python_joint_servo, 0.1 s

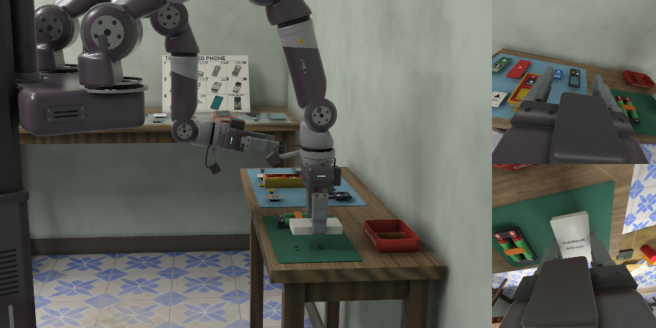R joints 30 51 29 83 -2 16 0, 405 -391 53, 0 -1 -100, -46 -89 1, 57. L joints -27 52 52 77 1 -80 0, 527 -49 145, 88 -44 -19, -45 -89 0, 76. Torso joints 792. Base. Camera -394 -1396 467, 52 83 -22, 85 -53 0
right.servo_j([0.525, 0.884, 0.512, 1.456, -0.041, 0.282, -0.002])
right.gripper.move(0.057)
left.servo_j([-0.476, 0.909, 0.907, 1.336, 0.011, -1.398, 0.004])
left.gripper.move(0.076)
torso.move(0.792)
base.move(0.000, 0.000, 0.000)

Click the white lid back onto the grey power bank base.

right.servo_j([0.407, 0.895, 0.506, 1.439, -0.017, 0.293, 0.092])
right.gripper.move(0.047)
left.servo_j([-0.476, 0.908, 0.908, 1.337, 0.010, -1.399, 0.004])
